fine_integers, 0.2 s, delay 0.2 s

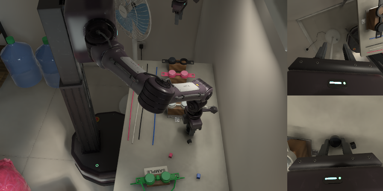R 434 -343 17, 0 0 -100, 5 -100 0, 35. L 502 291 195, 0 0 -100, -55 -83 0, 47. Base. Camera 133 -992 1057, 8 65 -76, 99 -13 -1
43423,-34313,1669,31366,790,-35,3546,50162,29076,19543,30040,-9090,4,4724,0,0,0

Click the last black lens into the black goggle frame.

43322,-34423,2344,31366,790,-35,2552,50166,29082,19538,30024,-9085,14,4724,3,-4,-4
